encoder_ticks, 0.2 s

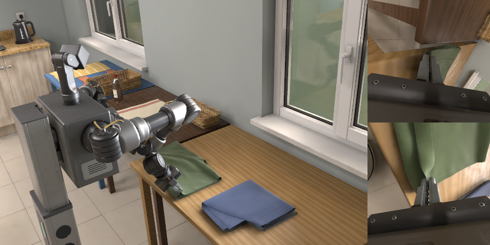R joints 94 -8 -143 135 -75 -53 -31, 398 -154 795, 51 0 -86, 86 0 51, 4. L joints 72 50 -120 130 -11 -75 29, 467 265 794, 70 0 -71, 71 -1 70, 3. Torso joints 704. Base. Camera -336 -1460 1836, 47 77 -43, 83 -55 -8
3114,1958,415,3589,1196,1446,1699,4,2868,2621,679,3528,1918,1200,2383,3,704,0,0,2048

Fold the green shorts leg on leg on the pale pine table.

3116,1970,425,3593,1206,1453,1679,0,2863,2626,645,3530,2053,1197,2270,0,704,0,0,2048
